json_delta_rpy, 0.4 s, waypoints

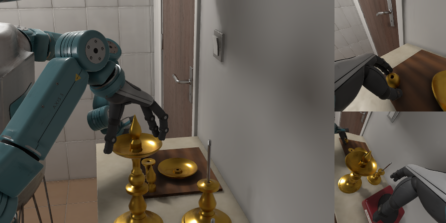R 421 -262 313, 0 0 -100, 82 57 0, 96, tips 15 -12 123, 21 106 124, 4 106 125. L 427 250 33, 50 -7 -86, -13 -99 0, 55, tips 15 -12 124, 21 -82 125, 4 -82 125. Base. Camera 453 -990 648, 4 93 -35, 100 -5 0

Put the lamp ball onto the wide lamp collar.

{"right": {"position": {"x": -0.2, "y": -0.1, "z": -0.2}, "thumb": {"thumb_x": 0.0, "thumb_y": 0.1, "thumb_z": 0.0}}, "left": {"position": {"x": 0.0, "y": 0.1, "z": -0.7}, "grip": 0.47, "thumb": {"thumb_x": 0.0, "thumb_y": -5.0, "thumb_z": 0.0}, "index": {"index_x": 0.0, "index_y": 5.0, "index_z": 0.0}, "middle": {"middle_x": 0.0, "middle_y": 5.0, "middle_z": 0.0}}}
